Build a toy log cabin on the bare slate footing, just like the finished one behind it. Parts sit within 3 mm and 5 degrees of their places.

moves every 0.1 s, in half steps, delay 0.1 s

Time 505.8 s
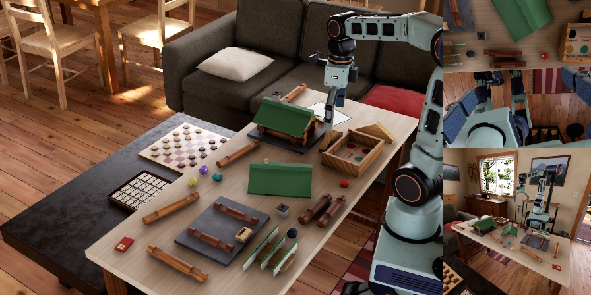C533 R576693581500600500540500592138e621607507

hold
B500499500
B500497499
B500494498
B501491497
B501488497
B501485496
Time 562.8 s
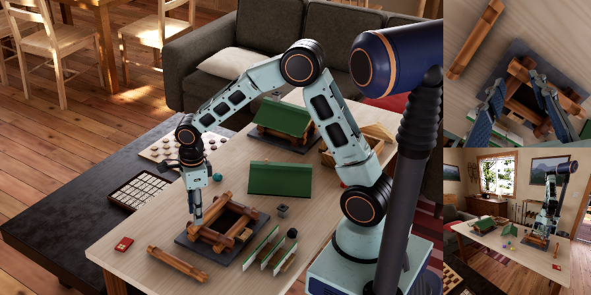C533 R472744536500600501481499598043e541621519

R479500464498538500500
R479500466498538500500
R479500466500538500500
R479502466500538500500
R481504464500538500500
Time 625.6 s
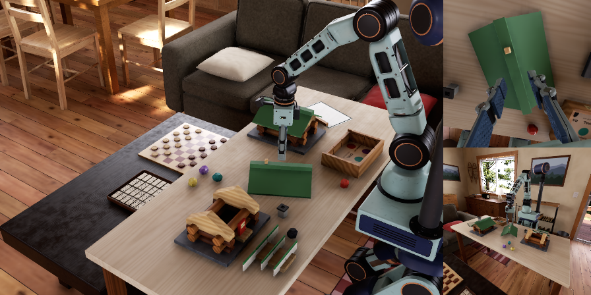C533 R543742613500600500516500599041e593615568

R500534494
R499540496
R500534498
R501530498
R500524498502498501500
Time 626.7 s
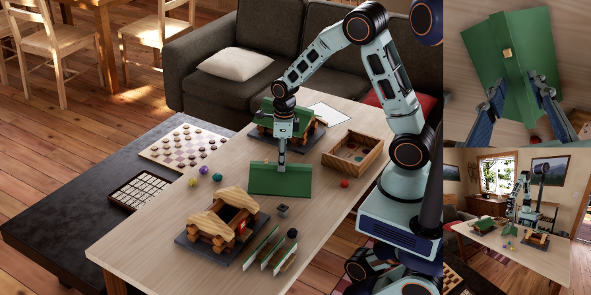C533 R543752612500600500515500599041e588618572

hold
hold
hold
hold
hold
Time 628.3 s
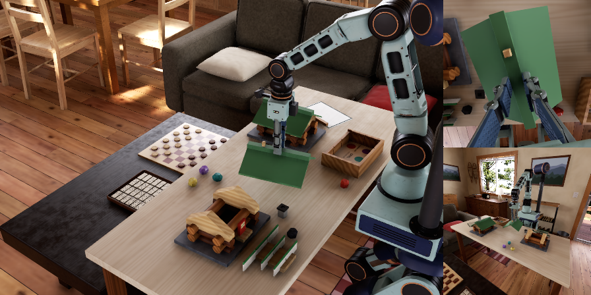C533 R538729599500600500547500588021e601611560

R481472449500538500500
R482472451500538500500
R479472450498540500500
R479472450498538500500
R480472451500538500500
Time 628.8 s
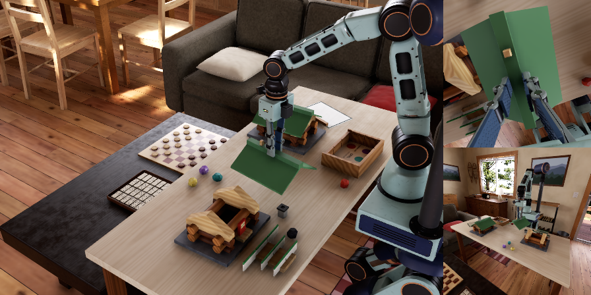C533 R533721584500600500577500563021e605610555

R481476449500540500500
R481482449498538500500
R481488449498538500500
R480494451500538500500
R479498450500538500500
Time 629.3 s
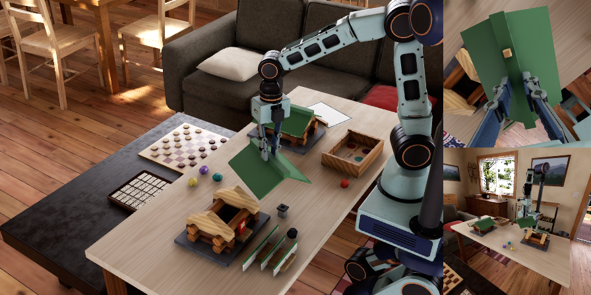C533 R527717571500600500595500532021e605609553

R481500449498538500500
R481500449498540500500
R479500450500540500500
R479498450500538500500
R482498451498538500500
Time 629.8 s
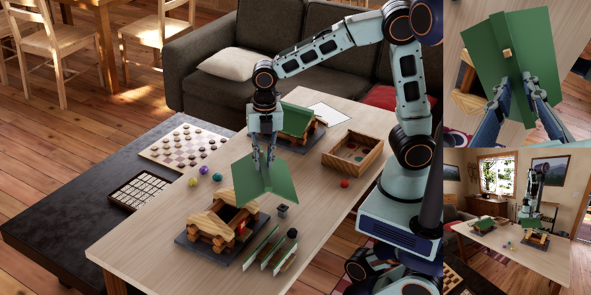C533 R523717558500600500600500500021e602610550

R482498451498538500500
R479500450500538500500
R481500447500538500500e485504479
R481498449500538502500
R482500451500538502500
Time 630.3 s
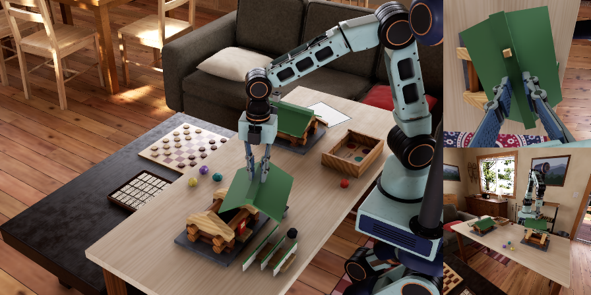C533 R518717544500600500593500464021e598611546

R483506457500536500500
R485514465498528500500
R490520476498518500500
R496514491498508500500
R500504498
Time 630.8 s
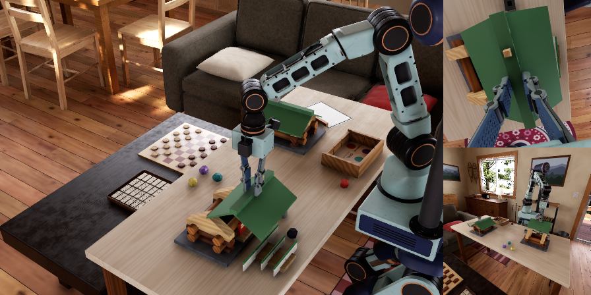C533 R514721536500600499583500444021e594613543

hold
hold
R483500513504500499500
R461504526
R441512537505500497500
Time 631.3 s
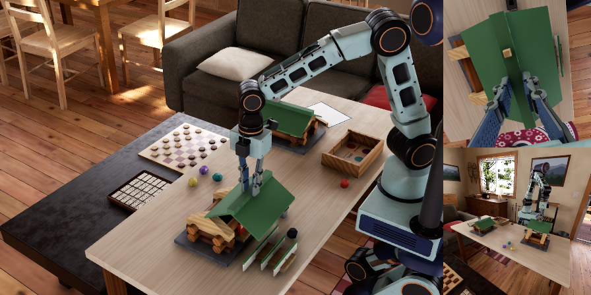C533 R509721540501600501583500444021e590614543

R431520546505500497500
R429526546506500499500
R440526540506500499500
R459522527
R479520514502500501500
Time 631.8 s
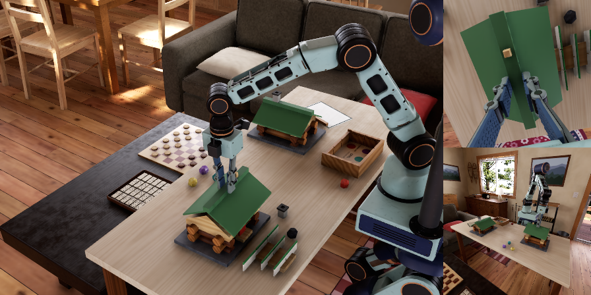C533 R494728549504600505583500444021e573624543

R493518506
R498514500
R499508496
R497504495
R497506497498500500500
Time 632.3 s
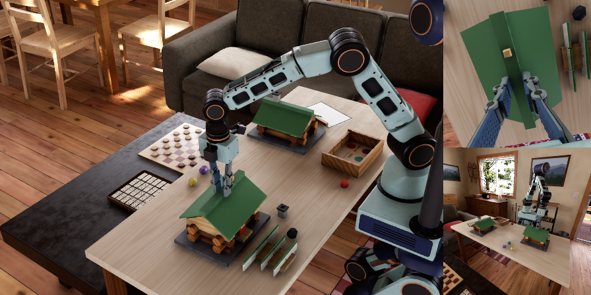C533 R493731549503600505583500444021e571625542

R500512500497500503500
R503516503495500503500
R503514503493500504500
R503514503495500503500
R500512502497500503500
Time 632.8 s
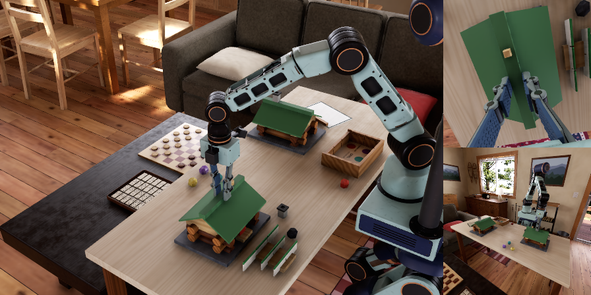C533 R493735550500600501583500444021e571625544

hold
hold
R500500500
hold
R500500500500500502512
hold
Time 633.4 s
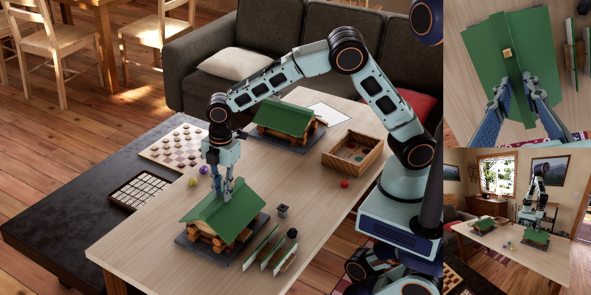C533 R493736550500600500583500444021e571625545

hold
R500500500500500500500
hold
hold
R504474501
R511450503500500500505
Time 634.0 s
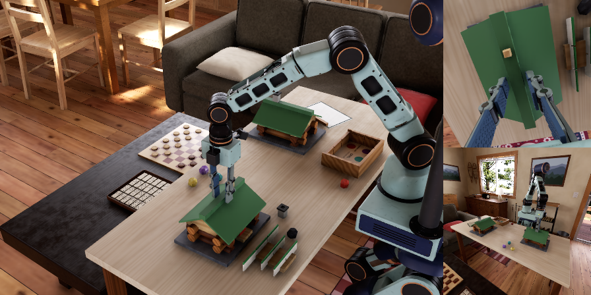C533 R493734550500600500583500444033e572624545

R540438513
R570450524500502500510
R593472533
R601498535500502498500
R599528533
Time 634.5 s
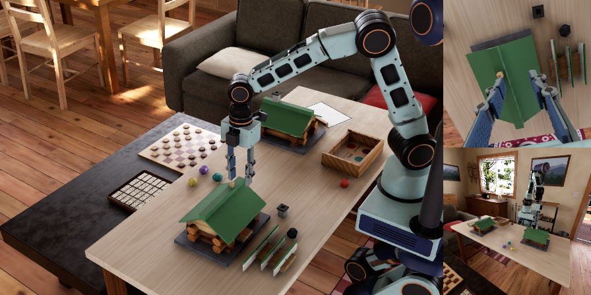C533 R512724557499600500582501443043e591614548

R590550531500502498500
R583564529
R577570526501502498503
R567578522
R554580520
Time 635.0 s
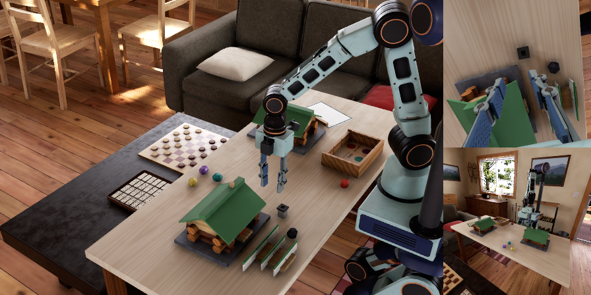C533 R536744565500600500581500442046e597611550

R538566513
R525546508
R509522502
R502508501
hold
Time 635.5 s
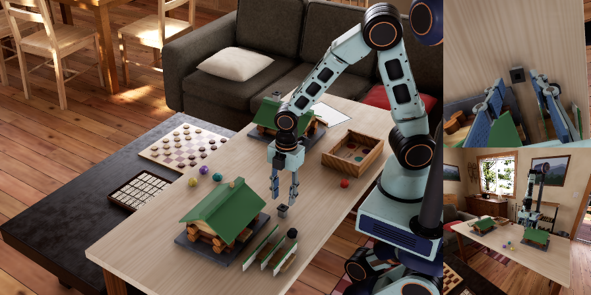C533 R540752566500600500581500442046e592613551

hold
R500512498500506500500
R497526497500512500500
R497532497500510500500
R500530498500506500500
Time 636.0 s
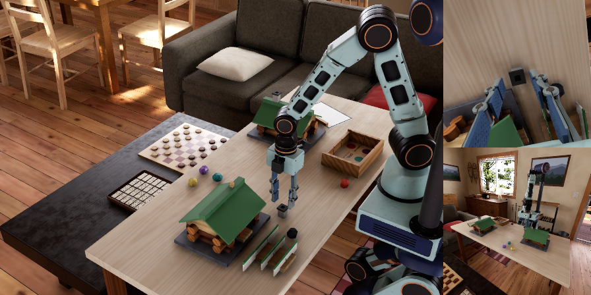C533 R540757566500600500578500437046e588615551

R502530500
R500526500
R500514500
hold
hold
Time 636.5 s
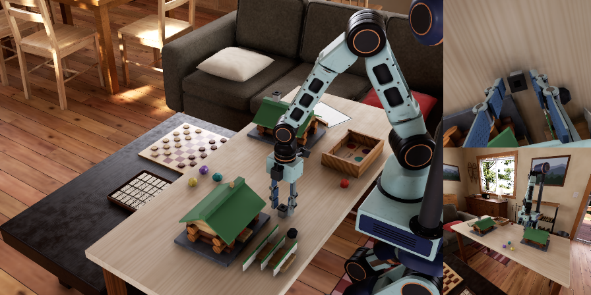C533 R540762566500600500577500436046e583617551

R500500498500500500471
hold
R500500500
hold
hold
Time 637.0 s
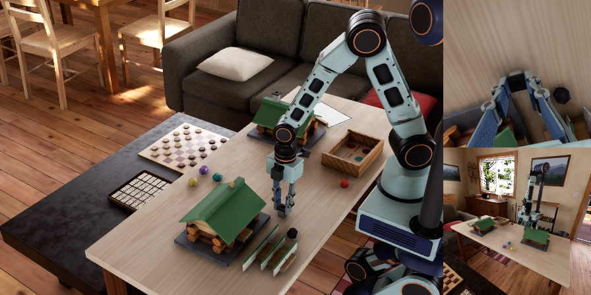C533 R540762566500600500577500436027e583617551

hold
hold
hold
R500476500
R498448500
R494422500
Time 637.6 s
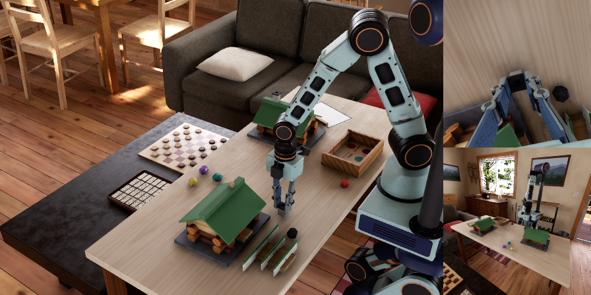C533 R540755566500600500577500436027e588615551

R485410499500498498500
R464406497499496496500
R445414495500496494500
R431422495502496493500
R422428495502494493500
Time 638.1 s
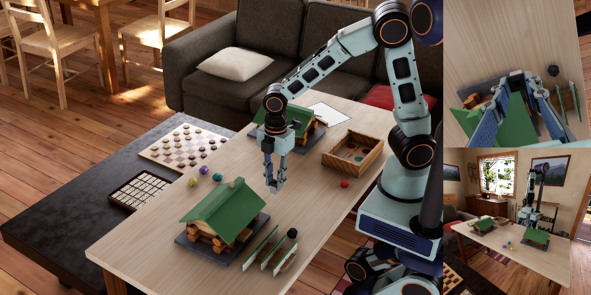C533 R527731565504600501579498439027e597611549

R419434495500494494500
R414438494500494492500
R412456495500494492500
R412472493500492494500
R433500496501494496500
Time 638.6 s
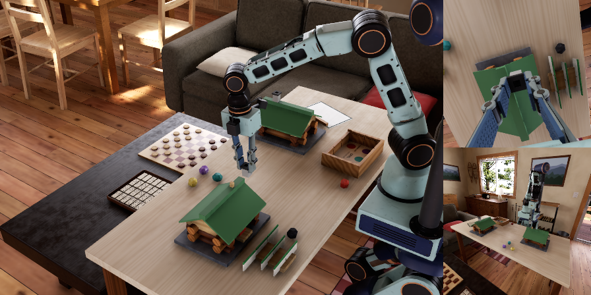C533 R507719563510599502582493443027e581618548

R456516497501496498500
R479516499
hold
hold
R493504496500500494500
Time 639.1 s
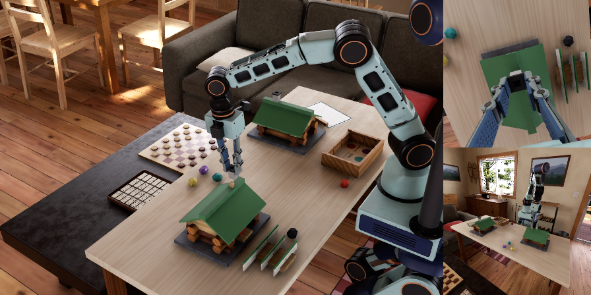C533 R501721563512599503583492445027e575622548

R485508491503500487500
R483510488504502483500
R485508487504502483500
R490508492
R495510497501500496500
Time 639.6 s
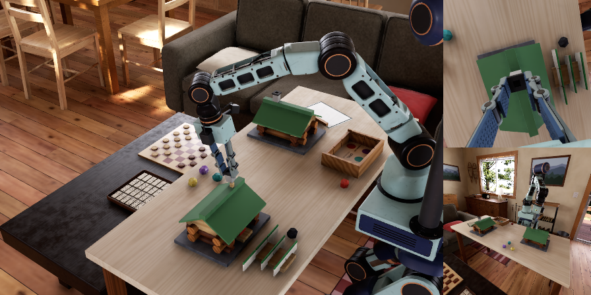C533 R497723560524597505581483443027e564630546

R500508500
R500508500
R500506500
hold
hold
R502500500
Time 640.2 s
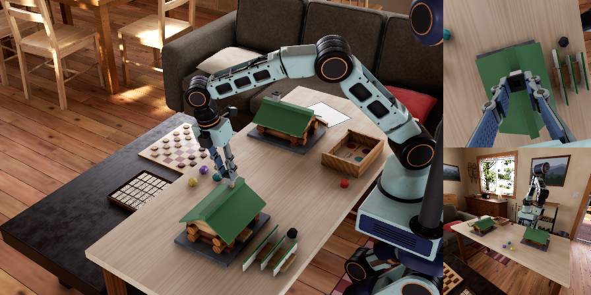C533 R497724560524597505581483443027e563631546

R504498501
R506498500
R504498501
R502500501499500504500
R504502501498500509500
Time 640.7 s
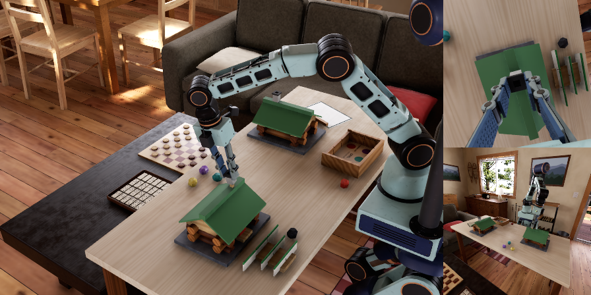C533 R498724560523597505581483443027e565629546

R506504500498500515500
R506504500498500517500
R504502501498500515500
R504502501498500515500
R504504501497500513500
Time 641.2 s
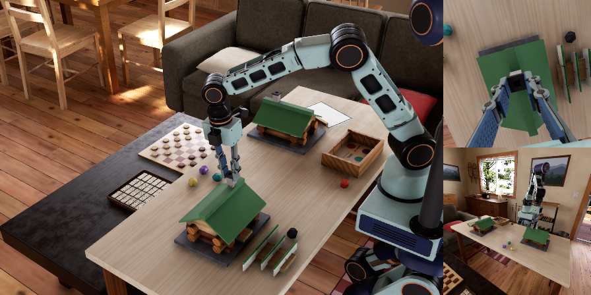C533 R499725561509600503582494444027e574623547

R502506501499500511500
R500508502498500507500
R500510500499500504500
R500508500499500504500
R502508500500500506500
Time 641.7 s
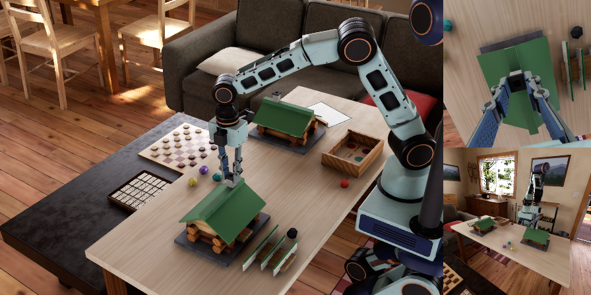C533 R500727561503600501583498444027e577621548

R502506500
hold
R500502500
hold
hold
R500502500500500500514
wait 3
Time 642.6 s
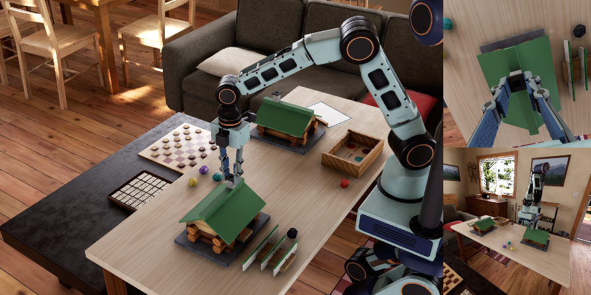C533 R500728561501600501583500444028e578620548

hold
hold
hold
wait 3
R500476500
R502448500500500500506
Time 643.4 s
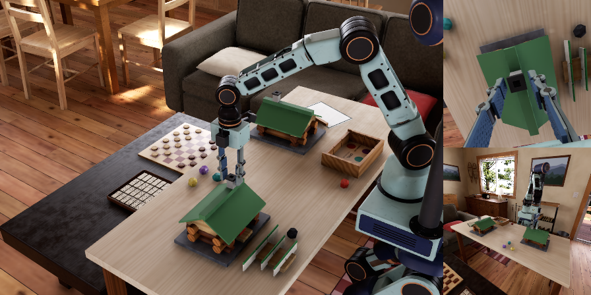C533 R500726561501600501583500444041e579620548

R514422499
R530412497500500500520
R550416496
R563430495500500500517
R554448495
